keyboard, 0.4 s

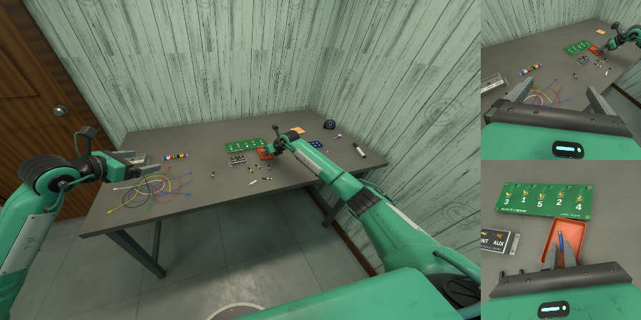R 146 562 716, -36 77 53, 83 0 55, 12. L -320 348 398, 37 49 79, 88 8 -47, 110. Camera 592, 0 66 76, 100 0 0

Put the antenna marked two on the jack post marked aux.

R> a14 r50 s20 k9 q2 l6
